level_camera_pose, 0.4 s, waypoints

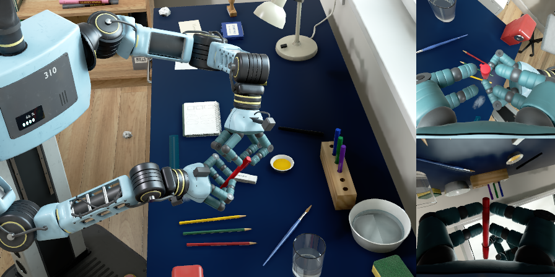R 18 995 974, 83 42 38, -28 -28 92, 6, tips 19 -11 109, 19 12 109, -19 12 109, -19 -11 109. L 36 932 961, -13 85 -51, -81 -38 -44, 22, tips 19 20 109, 19 -19 109, -19 -19 109, -19 19 109. Camera 1150, -3 66 75, 100 4 0
R504749493583542538472472592006t500500500i500500500m500500500r500500500 L509733490487585449419462456022t500500500i500500500m500500500r500500500

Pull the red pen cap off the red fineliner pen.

R504749493583542537472472592000t500503499i500497498m500497498r500502498 L510732488507554416416458466022t500501500
